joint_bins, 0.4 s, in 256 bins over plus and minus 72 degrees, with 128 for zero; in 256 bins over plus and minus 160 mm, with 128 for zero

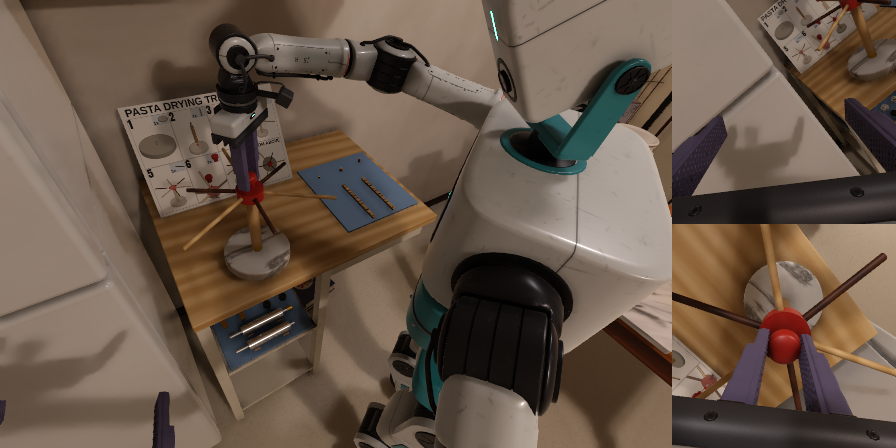R joints 99 -1 -86 54 -85 98 -136, 540 17 258, 0 0 -100, -20 98 0, 32. L joints -22 46 64 107 113 -85 105, 383 460 317, 74 -58 -33, -67 -61 -43, 128. Torso joints 397. Base. Camera 143 439 716, 28 -64 -72, -88 -48 9

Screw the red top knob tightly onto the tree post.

129 128 127 128 130 127 207 45 128 128 128 128 128 128 128 255 128 128 128 128
